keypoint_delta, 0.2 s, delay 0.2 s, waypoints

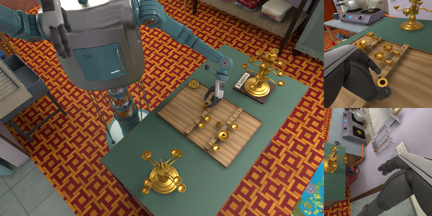R -331 484 579, 0 100 0, 15 0 -99, 96, tips 15 -12 123, 21 106 124, 4 106 125. L 176 1049 704, -53 84 -13, -24 0 97, 21, tips 15 -22 124, 15 -73 125, 6 -43 74. Base. Camera 1939, -5 84 54, 100 7 0

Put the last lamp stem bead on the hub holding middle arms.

R500500500500500500500500500 L499511500505501488499500513t500491500i500509500m500500499 B500500500
